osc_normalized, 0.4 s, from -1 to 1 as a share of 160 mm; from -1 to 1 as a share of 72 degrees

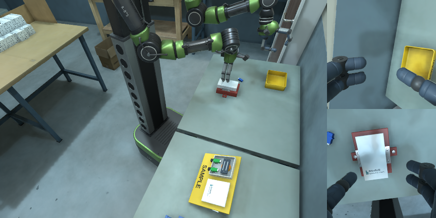R 431 131 127, 4 -3 -100, 24 -97 4, 75, tips 0 -46 146, 12 45 147, -12 45 147. L 599 322 229, 77 -4 -64, -63 -24 -74, 40, tips 0 29 129, 12 -28 130, -12 -28 130. Base. Camera 749 -653 781, -50 45 -74, 75 65 -11

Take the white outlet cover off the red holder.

[-0.014, 0.019, -0.003, 0.008, 0.000, 0.010, -0.19, 0.000, 0.000, 0.000, 0.000, 0.000, 0.000, 0.000, 0.000, 0.000, -0.005, -0.001, 0.000, 0.001, 0.006, -0.006, 0.37, 0.000, 0.000, 0.000, 0.000, 0.000, 0.000, 0.000, 0.000, 0.000, 0.000, 0.000, 0.000]
